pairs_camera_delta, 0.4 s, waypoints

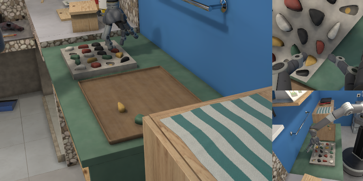R -97 -228 1690, 5 89 45, 63 -38 68, 58, tips 0 -41 176, 30 122 159, 0 40 178, -30 117 163. Base. Camera 628, -5 -89 -45

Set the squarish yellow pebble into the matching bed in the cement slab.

position x=+61 y=+51 z=-143 rotation rx=+1.0 ry=+15.7 rz=+8.0 grip=-4 thumb thumb_x=+0 thumb_y=+1 thumb_z=+0 index index_x=+0 index_y=+3 index_z=-3 middle middle_x=+0 middle_y=-2 middle_z=+0 ring ring_x=+0 ring_y=+7 ring_z=-6 | base forward=+0 left=+0 turn_left=+0.0
